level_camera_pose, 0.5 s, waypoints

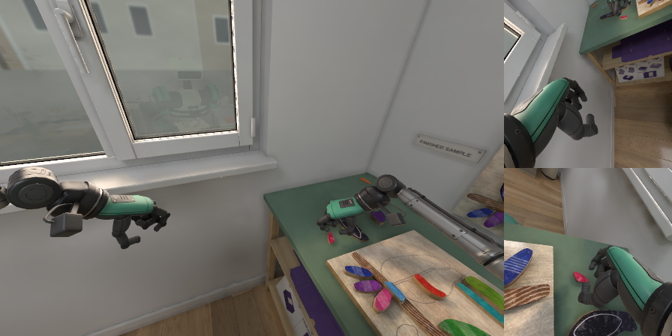R 266 458 384, 0 100 0, -97 0 26, 16, tips 17 25 106, 17 68 107, 6 44 74, -10 40 65, -22 39 59. L -256 344 280, 0 100 -1, -67 -1 -74, 17, tips 17 -25 106, 17 -69 108, 6 -43 74, -10 -40 66, -21 -39 60. Base. Camera 1289, 0 48 88, 100 1 0
R567614346500600500403500526016t500500500i500500500m500500500r500500500l500500500 L436586320500600499433499426017t500500500i500500500m500500500r500500500l500500500 B500500500

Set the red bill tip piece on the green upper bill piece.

R566624346500600500403500526017i500501500l501500500 Li500499501l499500499
